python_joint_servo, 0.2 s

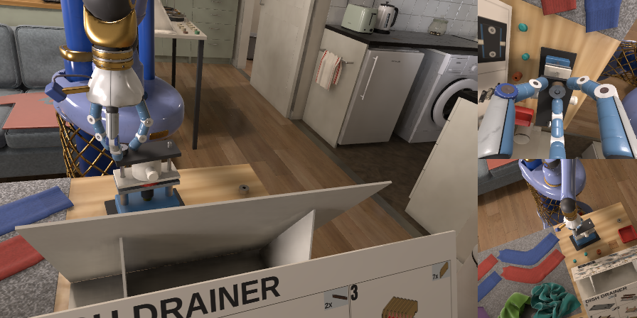R joints -16 29 -51 102 25 61 169, 468 -176 970, 0 0 -100, -84 54 0, 33, tips 0 -24 146, 21 12 147, -21 12 146. Torso joints 504. Base. Camera 980 -381 1285, -61 61 -52, 65 75 12
arm.servo_j([-0.273, 0.499, -0.888, 1.784, 0.438, 1.069, 2.943])
arm.gripper.move(0.033)
arm.move_thumb(0.000, -0.024, 0.146)
arm.move_index(0.021, 0.012, 0.147)
arm.move_middle(-0.021, 0.012, 0.146)
torso.move(0.504)
base.move(0.000, 0.000, 0.000)

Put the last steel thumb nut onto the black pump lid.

arm.servo_j([-0.308, 0.505, -0.939, 1.774, 0.456, 1.096, 2.928])
arm.move_thumb(0.000, -0.025, 0.147)
arm.move_index(0.021, 0.013, 0.147)
arm.move_middle(-0.022, 0.012, 0.147)
